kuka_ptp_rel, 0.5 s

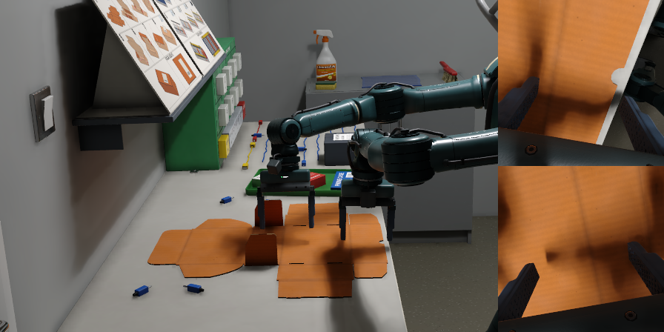R joints 83 7 -87 49 95 -78 -51, 595 -16 47, -1 24 -97, 100 2 0, 100. L joints 87 19 -98 100 84 -81 -6, 417 18 31, 4 0 -100, -100 -2 -4, 90. Torso joints 376. Base. Camera 454 1658 667, 12 -95 -28, -99 -11 -6

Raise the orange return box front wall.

R: PTP_REL {A1 -1.98, A2 -0.55, A3 -0.16, A4 -1.25, A5 -0.94, A6 1.45, A7 -1.48}
L: PTP_REL {A1 -0.44, A2 0.03, A3 -0.33, A4 0.28, A5 -0.73, A6 0.41, A7 0.46}
